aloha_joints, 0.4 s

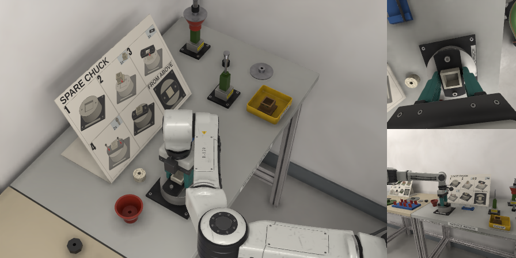R joints -2 91 97 90 89 83 31, 820 -342 65, 0 0 -100, -88 48 0, 48. Torso joints 348. Base. Camera 725 520 1320, 4 -64 -77, -100 -7 0
[-0.043, 1.588, 1.698, 1.567, 1.550, 1.443, 0.546, 0.51, 0.348, 0.000, 0.000, 0.000]

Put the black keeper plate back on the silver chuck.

[-0.041, 1.583, 1.703, 1.563, 1.555, 1.438, 0.548, 0.62, 0.348, 0.000, 0.000, 0.000]
